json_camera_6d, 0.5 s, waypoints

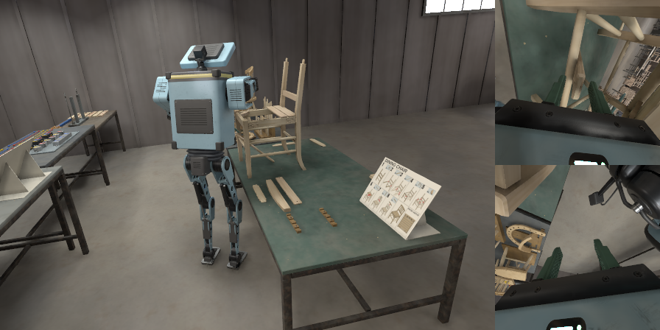R -225 -458 2475, -16 73 66, -60 46 -65, 60. L -92 -245 2441, 77 53 35, 61 -77 -17, 43. Base. Camera 1517, -8 -93 -36
{"right": {"position": [-0.225, -0.458, 2.475], "rotation": [0.781, 0.501, -0.373, -0.605, 0.458, -0.652], "gripper": 0.060}, "left": {"position": [-0.092, -0.245, 2.441], "rotation": [-0.186, -0.344, 0.920, 0.610, -0.775, -0.167], "gripper": 0.043}, "base": [0.000, 0.000, 0.000]}

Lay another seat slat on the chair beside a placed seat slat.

{"right": {"position": [-0.224, -0.457, 2.475], "rotation": [0.781, 0.501, -0.372, -0.605, 0.458, -0.651], "gripper": 0.060}, "left": {"position": [-0.077, -0.235, 2.449], "rotation": [-0.187, -0.345, 0.920, 0.610, -0.775, -0.166], "gripper": 0.043}, "base": [0.000, 0.000, 0.000]}
